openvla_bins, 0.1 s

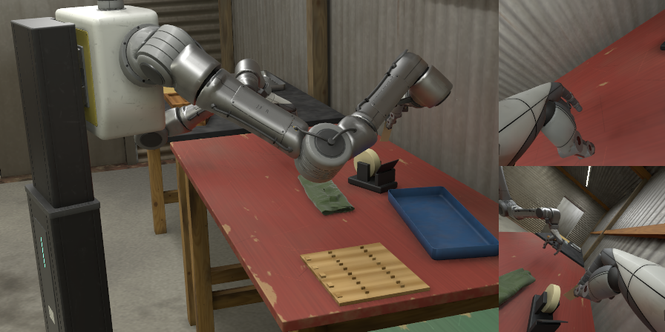R 365 -113 1879, -8 70 71, -22 -71 67, 0, tips 18 47 135, 17 59 137, 7 49 68, -11 47 60. L 107 -95 2261, 4 95 31, -90 17 -40, 44, tips 12 -10 134, 16 -92 135, 7 -47 80, -11 -44 71. Base. Camera 680, -4 -95 -31

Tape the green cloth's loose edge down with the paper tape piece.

124 129 128 129 141 132 0 128 128 128 128 128 128 128 128 128 128 128 128 128 128 128 128 128 128 143 128 131 128 128 125 128 128 128 128 128 128 128 128 128 128
